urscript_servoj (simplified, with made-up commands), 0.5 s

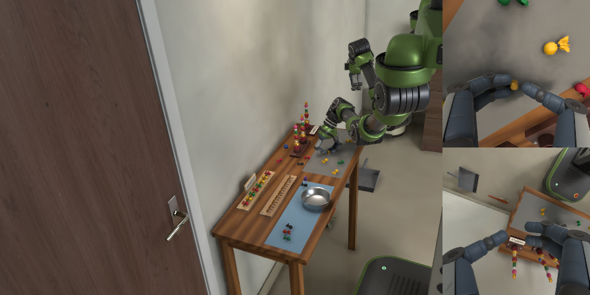R joints 34 15 128 -16 -105 -164, 422 -490 1029, 0 1 -100, -50 86 1, 25, tips 0 -21 129, 12 20 131, -12 20 130. L joints -56 39 48 -39 -95 -78, 462 -232 803, -1 0 -100, 70 71 -1, 15, tips 0 17 129, 12 -15 130, -12 -15 130. Torso joints 615. Base. Camera -116 1335 1880, 52 -68 -51, -83 -53 -15
right: servoj([0.5988, 0.2550, 2.2384, -0.2867, -1.8377, -2.8645])
right: rq_move(205)
right: set_thumb([0.000, -0.021, 0.129])
right: set_index([0.012, 0.020, 0.131])
right: set_middle([-0.012, 0.020, 0.130])
left: servoj([-0.9851, 0.6724, 0.8346, -0.6753, -1.6577, -1.3700])
left: rq_move(225)
left: set_thumb([0.000, 0.017, 0.129])
left: set_index([0.012, -0.015, 0.130])
left: set_middle([-0.012, -0.015, 0.130])
set_torso([0.615])
set_base([0.000, 0.000, 0.0000])

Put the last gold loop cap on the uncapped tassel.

right: servoj([0.5990, 0.2556, 2.2367, -0.2864, -1.8372, -2.8644])
right: set_thumb([0.000, -0.021, 0.130])
left: servoj([-0.9856, 0.6773, 0.8120, -0.6746, -1.6437, -1.3587])
left: rq_move(241)
left: set_thumb([0.000, 0.013, 0.130])
left: set_index([0.012, -0.011, 0.130])
left: set_middle([-0.012, -0.011, 0.130])
set_base([0.000, 0.000, 0.0001])
